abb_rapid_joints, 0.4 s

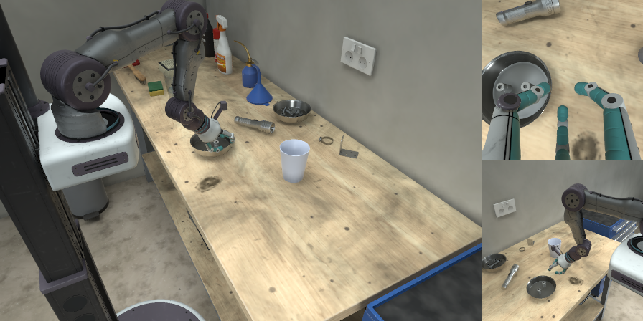R joints -21 73 127 -61 125, 429 144 88, 61 24 -75, -10 -92 -37, 36, tips 0 -25 123, 21 12 123, -21 12 123. Torso joints 875. Camera 63 -764 711, 34 74 -58, 90 -44 -3
MoveAbsJ [-21.1,72.9,127.0,-61.0,124.8], vmax, fine, tool0;
g_MoveTo 35.9;
Set_thumb [0.0,-25.0,123.2];
Set_index [21.2,12.3,123.4];
Set_middle [-21.2,12.2,123.4];
Set_torso [875.3];

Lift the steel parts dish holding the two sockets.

MoveAbsJ [-23.4,75.9,124.5,-61.7,125.4], vmax, fine, tool0;
g_MoveTo 36.5;
Set_index [21.8,12.7,123.5];
Set_middle [-21.8,12.7,123.6];
